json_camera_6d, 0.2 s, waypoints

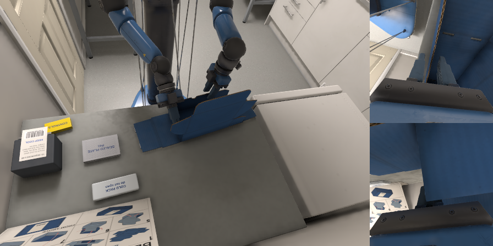R -32 -1 814, 26 96 12, 91 -29 31, 2. L 103 -130 890, -30 56 77, 37 81 -45, 30. Base. Camera 756, 12 -51 -85
{"right": {"position": [-0.032, -0.001, 0.814], "rotation": [-0.329, -0.031, 0.944, 0.907, -0.289, 0.306], "gripper": 0.002}, "left": {"position": [0.103, -0.130, 0.890], "rotation": [0.878, -0.154, 0.454, 0.374, 0.811, -0.449], "gripper": 0.030}, "base": [0.000, 0.000, 0.000]}

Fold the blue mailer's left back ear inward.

{"right": {"position": [-0.037, 0.004, 0.823], "rotation": [-0.333, -0.056, 0.941, 0.910, -0.280, 0.306], "gripper": 0.000}, "left": {"position": [0.103, -0.128, 0.890], "rotation": [0.882, -0.141, 0.449, 0.358, 0.821, -0.446], "gripper": 0.029}, "base": [0.000, 0.000, 0.000]}
